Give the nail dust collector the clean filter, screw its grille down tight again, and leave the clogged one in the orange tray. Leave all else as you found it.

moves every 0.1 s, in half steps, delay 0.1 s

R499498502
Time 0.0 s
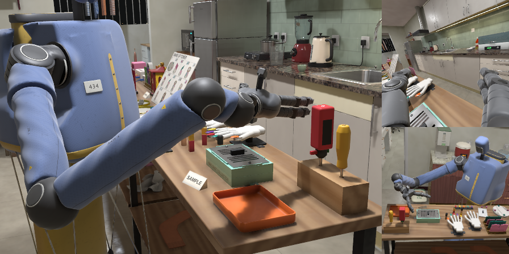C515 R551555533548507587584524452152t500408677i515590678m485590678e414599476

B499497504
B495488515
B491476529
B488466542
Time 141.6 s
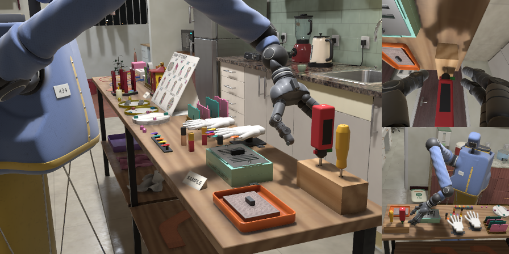C515 R571580522520573435596500530075t500450676i515548678m485548678e472462532

R517500458t500501500i500500501m500499500
R517500453500502500500t500504500i500497500m500497500
R516498456t500499500i500499500m500499500
R514498462i500499500m500501500e506514492
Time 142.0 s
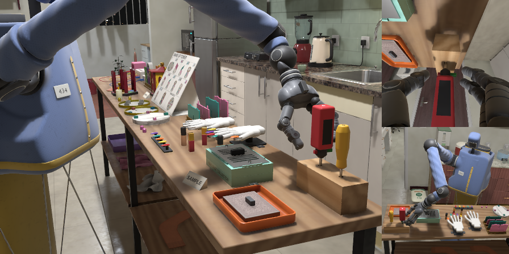C515 R575581513519574435596500528070t500453677i515546678m485546678e473464528

R511498467t500499500m500501500
R508496472
R504496484
hold
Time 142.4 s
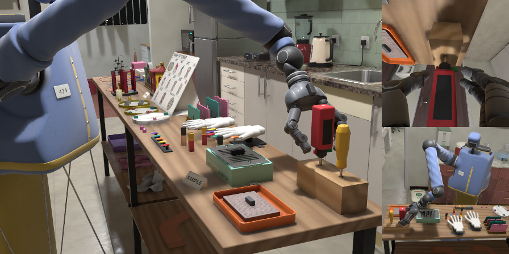C515 R577581506519574435596500528072t500452677i515546678m485546678e472466525

hold
Rt500508500i500492500m500492500
Rt500512500i500488500m500488500
Rt500512500i500488500m500488500
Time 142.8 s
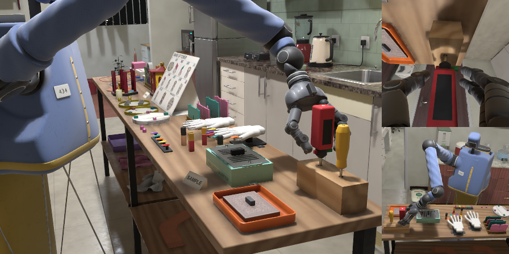C515 R577581506519574435596500528059t500458677i515540678m485541678e472465525

Rt500501500i500499500m500499500
Rt500504499i500497499m500498499
Rt500511497i500492498m500493498
Rt500522494i500482496m500483496
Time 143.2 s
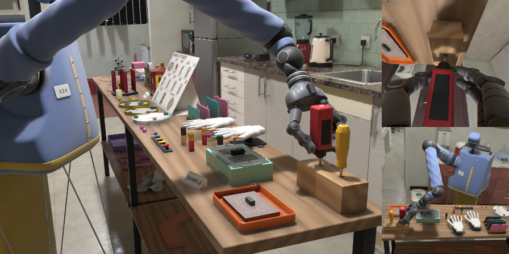C515 R577581506519574435596500528050t500463676i515536678m485536678e472465525

hold
Rt500517495i500485497m500486497
Rt500514496i500489498m500488498
Rt500512497i500492498m500491498
Rt500510498i500494499m500494499
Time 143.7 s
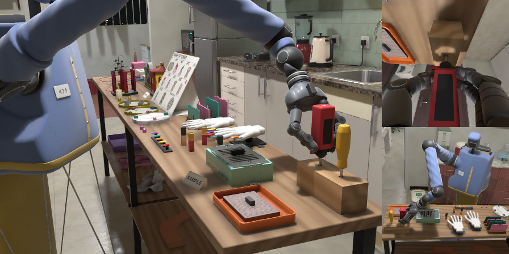C515 R577581506519574435596500528036t500470675i515528677m485528677e472465525

Rt500508498i500496499m500496499
Rt500504499i500498500m500498500
Rt500500499i500499500m500499500
Rt500499500i500501500m500501500
Rt500498500i500503500m500502500
Rt500497500i500504500m500504500
Rt500495500i500506500m500506500
Rt500493500i500505500m500506500
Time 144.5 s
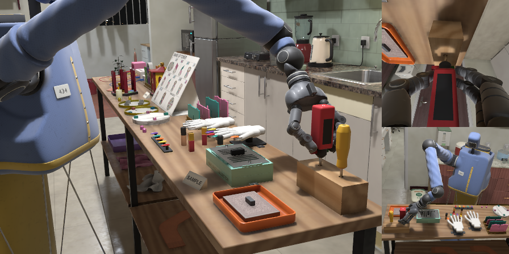C515 R577581506519574435596500528043t500466675i515532678m485531677e472465525

Rt500493501i500504500
Rt500497501m500503500
Rt500500501m500502501
R498496501502502499500t500499501i500504501m500504501
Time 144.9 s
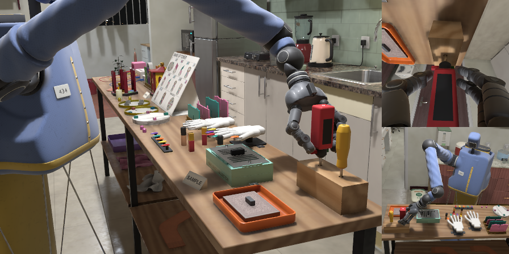C515 R577581506519574435596500528054t500459676i515537678m485537677e472466525

R498492501509502502500t500498500
R499488502516500506500i500503500
R498484501523500508500
R496484501529500508500
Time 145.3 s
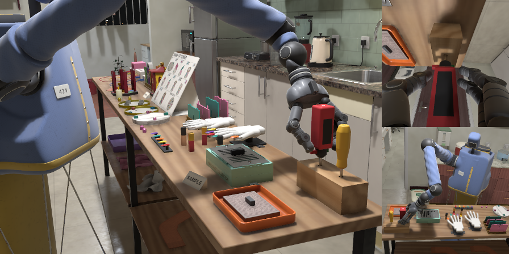C515 R577580506517579441596500528059t500458677i515540678m485540678e471465522

R498484499534500509500
R498482501536500510500e487510450
R499482502536500510500e491514455
R499482502536500510500e494520458
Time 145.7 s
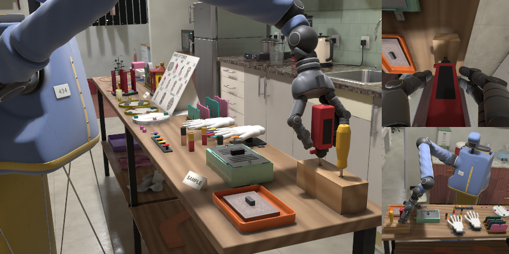C515 R577577506510592462596500527060t500458676i515540678m485540678e467465511

R498484501536500510500e497526461
R498484499536500510500e500528466
R498484501534500509500
R498486501527500507500
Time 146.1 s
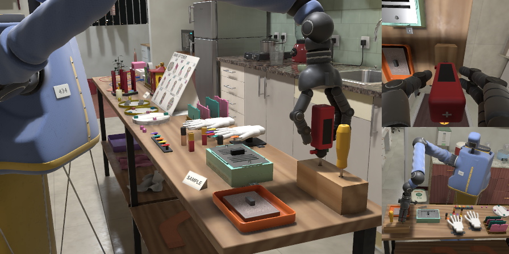C515 R577574506503600490596500528060t500458676i515540678m485540678e465469501

R498490501518500505500
R499492502511500503500
hold
hold
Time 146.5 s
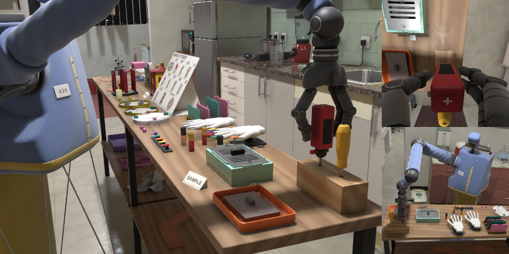C515 R577573506500600500596500528060t500458676i515540678m485540678e465471499

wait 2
R497498505500498500500t500504500i500496500m500496500
R497498505501494502500t500505500i500495500m500495500
R497498505501492502500t500505500m500495500
R499498504500494500500t500501500i500500501m500499500
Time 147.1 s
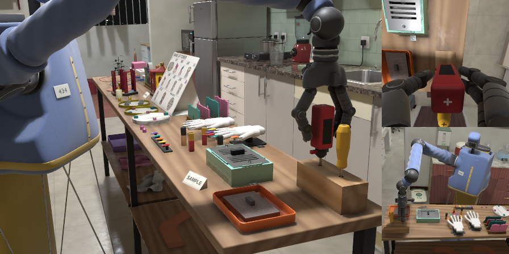C515 R576573507500600500595500530054t500461677i515538678m485537678e465471500

R499496502t500506499i500496499m500495499
R497496503t500503500i500497500m500498500
Rt500505499i500495499m500495499
Rt500502500i500498500m500497500
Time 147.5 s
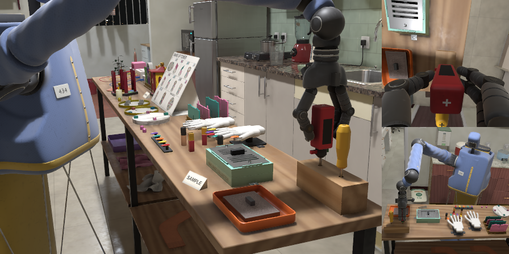C515 R577573507500600500595500532045t500466676i515534678m485533678e465471500

Rt500504500i500496500m500495500
Ri500496501
Rt500499500m500501500
Rt500501500i500499500m500499500
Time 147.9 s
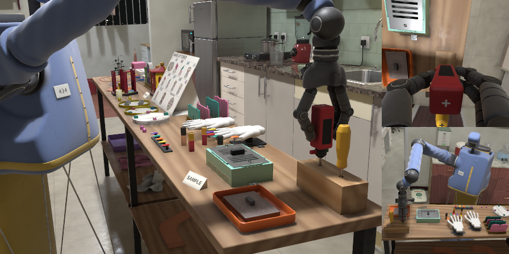C515 R577573507500600500595500532040t500468676i515530678m485530678e465471500

Rt500512497i500492498m500490498
Rt500524492i500483494m500481494
Rt500530488i500478492m500477492
hold
Ri500477492m500476492
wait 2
R499480502
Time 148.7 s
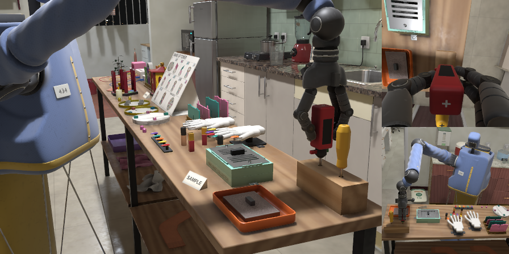C515 R577573507500600500595500532035t500471676i515529678m485529678e465471500

R499462502
R497440503
R497428503
R497422503e504474541
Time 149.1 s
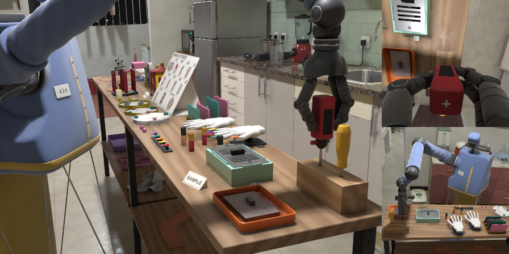C515 R577563507500600500595500532035t500471676i515529678m485529678e464466503

R497426505e504474543
R484434511e495474526
R467444514e480472502
R439464527e458470464
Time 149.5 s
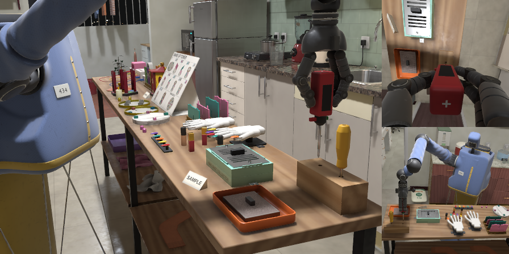C515 R575551508500600500595500532035t500471676i515529678m485529678e462460507

R417480535500500500500e438460447
R408490540e433458449
R406494543502500499500e437468448
R409500544e442482444
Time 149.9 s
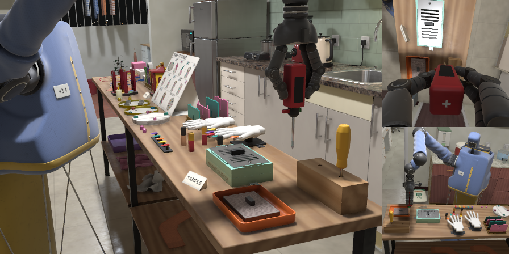C515 R555548516501600500595499532035t500471676i515529678m485529678e445449493

R410506541502500501500e450494444
R419514537e460504449
R432520531502498501500e470510457
R451522523e482512468
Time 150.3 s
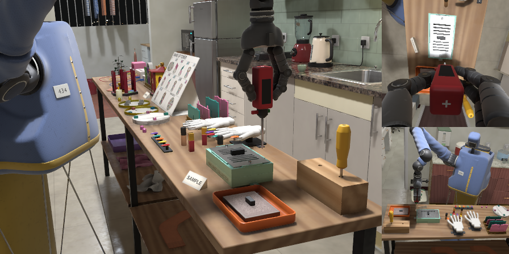C515 R538551524501600501594498533035t500471676i515529678m485529678e434448482

R468516518502500501500e492512479
R483508511
hold
hold
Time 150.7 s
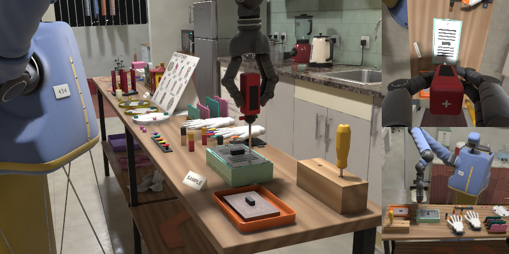C515 R534554526501600502594498533035t500471676i515529678m485529678e432449479

R499496502
hold
hold
R499498502
R499502504
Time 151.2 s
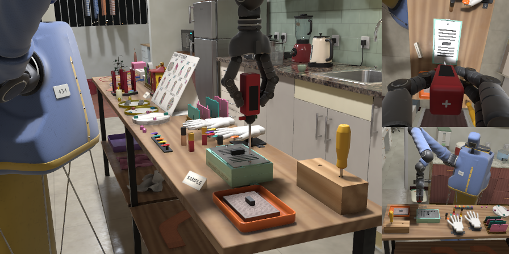C515 R534554526501600503594498533035t500471676i515529678m485529678e432449479

R499504504
R499506504
R497506505
R497506503
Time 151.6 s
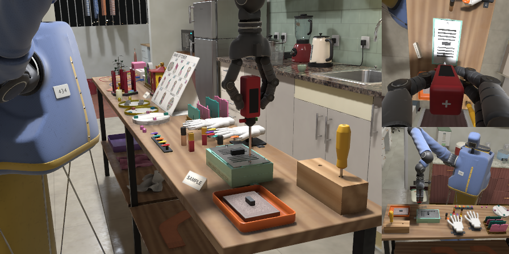C515 R534557526501600503595498533035t500471676i515529678m485529678e433450479

R499506502
R499506502
R499506504
R499506504
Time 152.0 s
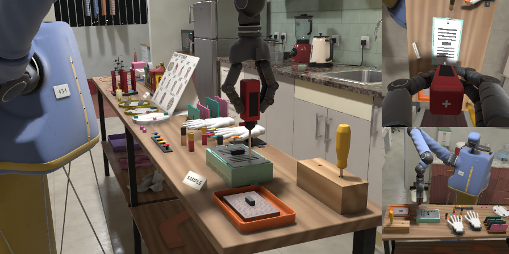C515 R534559526501600503595498533035t500471676i515529678m485529678e434452478

R499506502
R499506502
R499494502
R499494502
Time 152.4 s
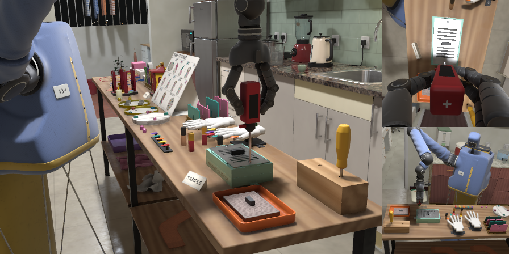C515 R534560526501600502594498533035t500471676i515529678m485529678e434452478

hold
hold
hold
hold
R497498503
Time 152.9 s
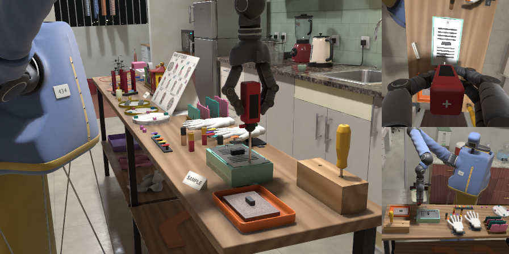C515 R534560526501600503594498533035t500471675i515529678m485529678e434452478

R499506502
R499514502
R499518502
R499518502
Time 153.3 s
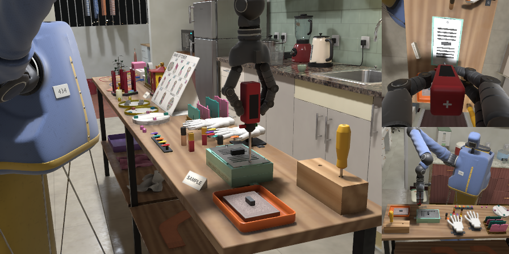C515 R534560526501600503594498533035t500471675i515529677m485529678e435453477

hold
R498514501
R498514501
hold
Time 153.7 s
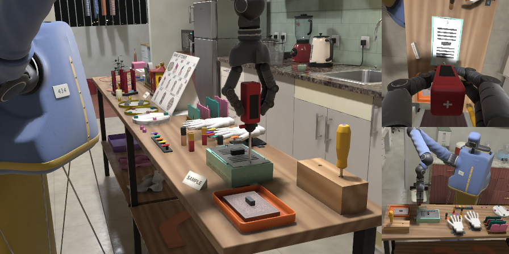C515 R534560526501600502594498533035t500471675i515529677m485529678e435453478

hold
hold
hold
hold
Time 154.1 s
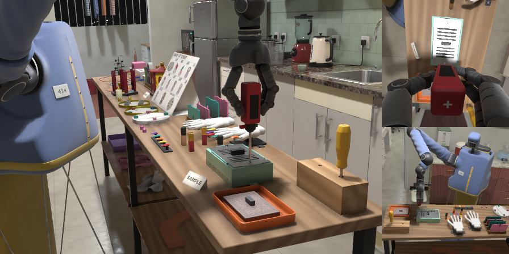C515 R534561526501600503594498533035t500471675i515529677m485529678e435453477

hold
hold
hold
hold
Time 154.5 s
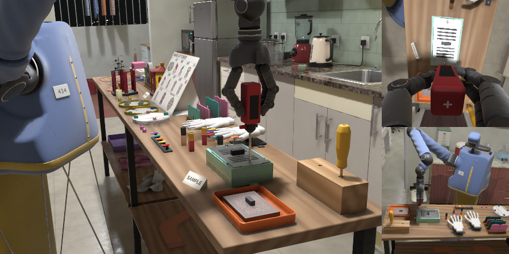C515 R534561526501600503594498533035t500471675i515529677m485529678e435453477

hold
R496512501
hold
R499514502
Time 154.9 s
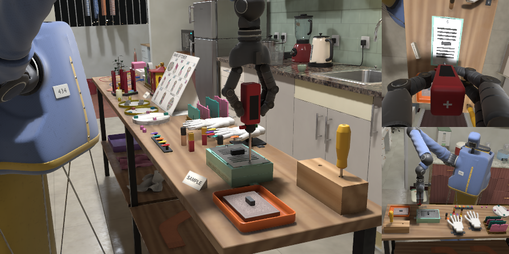C515 R534561526501600503594498533035t500471675i515529677m485529678e435453477

hold
hold
hold
hold
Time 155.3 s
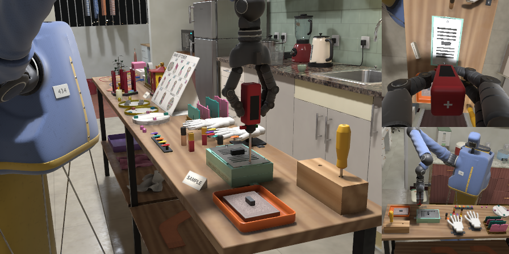C515 R534561526501600503594498533035t500471675i515529677m485529678e435453477

hold
hold
hold
hold
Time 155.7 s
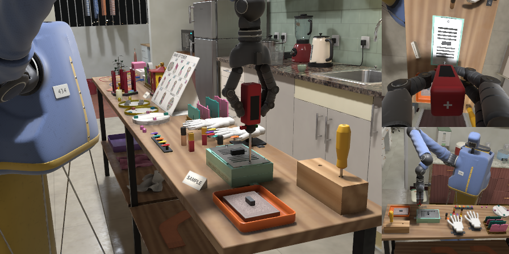C515 R534561526501600503594498534035t500471675i515528677m485529678e435453477

hold
R497514503
hold
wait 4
R498508501500500500500
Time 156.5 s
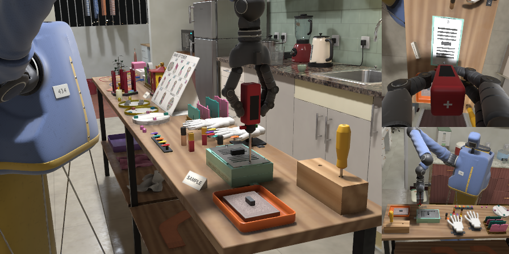C515 R534561526501600502594498534035t500471675i515528677m485529678e435453477

R498500501500496500500
R497490503
R494476508500498500500
R488458529
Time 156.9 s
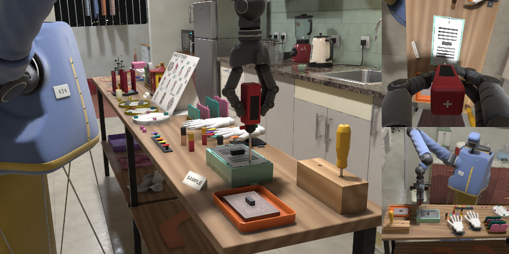C515 R534561526501600503593498536035t500471675i515529678m485529678e435453477

R480450552500502500500
R475460576e504478528
R471474590498502501500e511482530
R467486600498504501500e515488529
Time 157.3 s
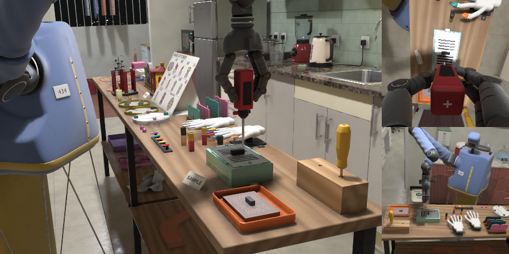C515 R530552538501600502593498535035t500471675i515529678m485529678e434448481

R465496600e521496527
R469508591500502500500e523504522
R474518581e527510519
R478522561502502499500e524512512
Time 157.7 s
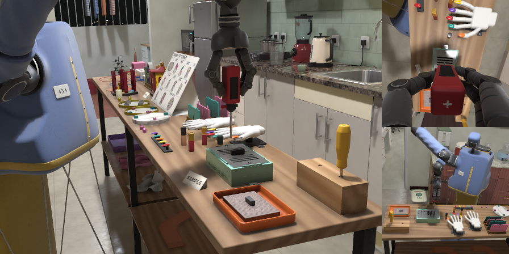C515 R524553558501600501594498534035t500471675i515529678m485529678e437446488

R485518540e518512505
R491508519
hold
R499496502
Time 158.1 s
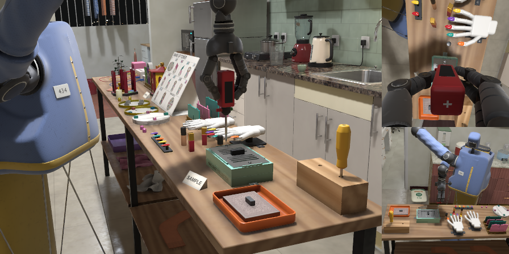C515 R521557565501600502594498533035t500471675i515529678m485529678e440448490

hold
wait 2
R499498502
R499502502
R501506502
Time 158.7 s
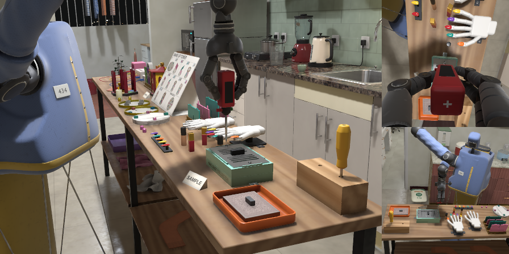C515 R521557565501600502594498533035t500471675i515529678m485529678e441448489

R501506502
R499506504
R497506505
R497506503
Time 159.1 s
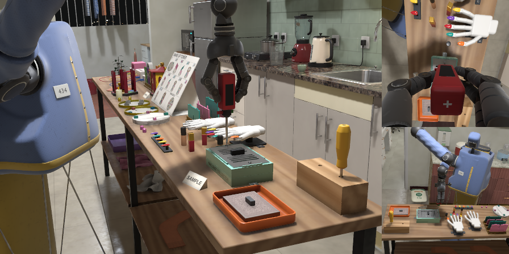C515 R522559565501600502594498533035t500471675i515529678m485529678e442449489

R499506502
R499496502
hold
hold
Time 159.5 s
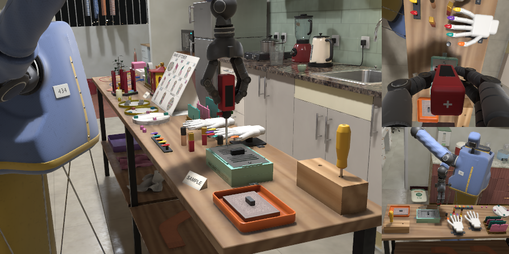C515 R521560565501600502594498533035t500471675i515529678m485529678e442450489

hold
hold
hold
R499498502
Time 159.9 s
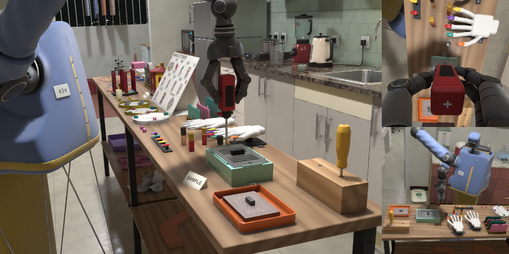C515 R521560565501600502594498533035t500471675i515529678m485529678e442450489

R499508502
R499516502
R498518501
hold
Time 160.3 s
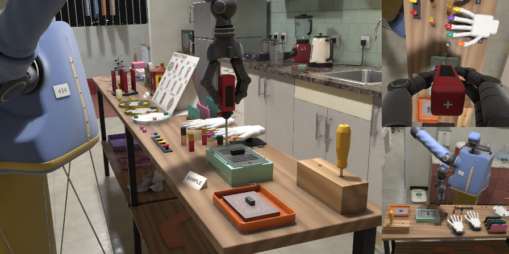C515 R521560566502600502594498533035t500471675i515529677m485529678e442450489

R500516500
R501514502
R499512502
hold
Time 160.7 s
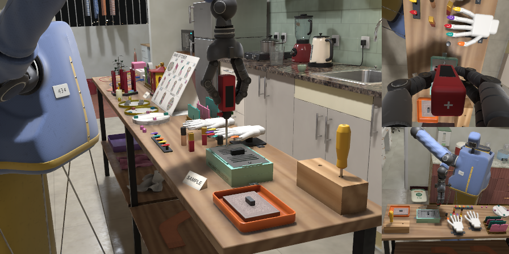C515 R522560565502600502594498533035t500471675i515529677m485529678e443450489

hold
hold
hold
hold
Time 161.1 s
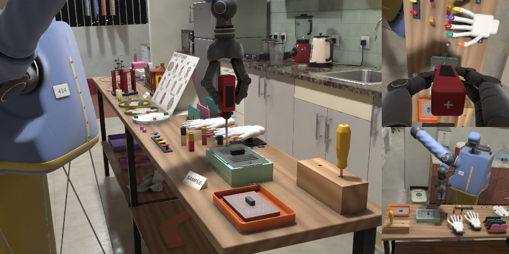C515 R522560565501600502594498533035t500471675i515529677m485529678e443450489

hold
R498512501
hold
hold
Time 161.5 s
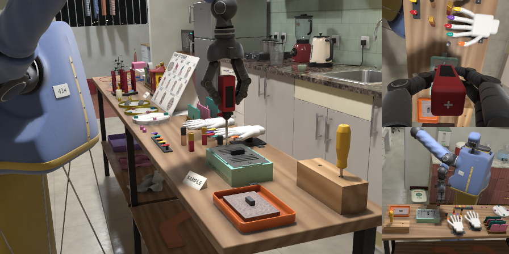C515 R522561565501600502594498533035t500471675i515529677m485529678e443451489

hold
R497512503
hold
hold
